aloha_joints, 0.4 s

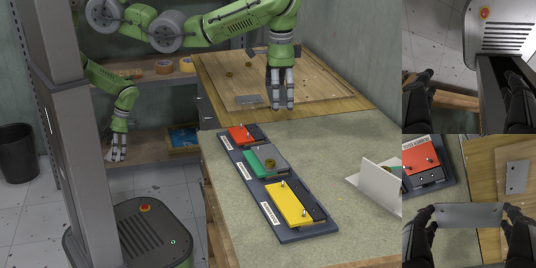R joints 46 -28 88 52 122 147 17, 351 -467 958, 1 1 -100, 53 85 2, 126, tips 18 -71 147, 18 71 147, -18 70 147, -18 -71 147. L joints -6 -23 -6 78 157 87 -111, 59 189 552, -42 0 -91, 0 -100 0, 126, tips 18 74 147, 18 -74 147, -18 -74 147, -18 74 147. Torso joints 743. Base. Camera -379 -1274 1465, 44 74 -50, 84 -53 -5
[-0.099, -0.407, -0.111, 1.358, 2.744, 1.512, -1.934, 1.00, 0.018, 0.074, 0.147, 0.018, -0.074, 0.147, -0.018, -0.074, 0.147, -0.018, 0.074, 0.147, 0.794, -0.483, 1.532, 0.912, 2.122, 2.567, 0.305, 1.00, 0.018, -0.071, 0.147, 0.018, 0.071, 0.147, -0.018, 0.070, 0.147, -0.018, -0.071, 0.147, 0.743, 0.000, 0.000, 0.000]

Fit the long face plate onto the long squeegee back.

[-0.101, -0.410, -0.110, 1.363, 2.743, 1.516, -1.934, 1.00, 0.018, 0.074, 0.147, 0.018, -0.074, 0.147, -0.018, -0.074, 0.147, -0.018, 0.074, 0.147, 1.107, -0.247, 1.429, 0.734, 2.180, 2.475, -0.027, 0.88, 0.018, -0.061, 0.150, 0.018, 0.057, 0.151, -0.018, 0.054, 0.151, -0.018, -0.055, 0.151, 0.742, 0.000, 0.000, 0.000]
